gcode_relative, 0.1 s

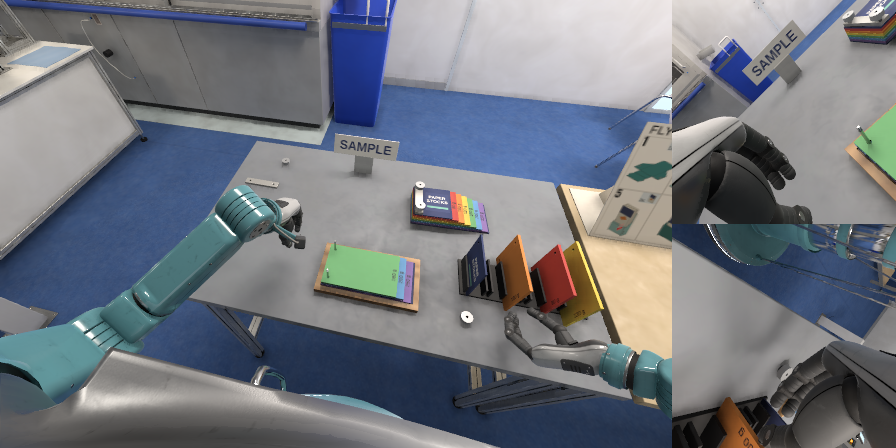R 375 -320 72, 89 23 -40, -41 79 -45, 20, tips 15 30 125, 21 64 125, 4 65 125. L 447 196 110, 0 0 -100, -100 1 0, 29, tips 15 -25 125, 21 -69 125, 4 -69 126. Base. Camera 104 16 637, 60 13 -79, 21 -98 0

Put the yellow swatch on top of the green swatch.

T1 G91 G1 X-0.2 Y-21.8 Z0.8 A4.3 B2.4 C-5.1 S19.1
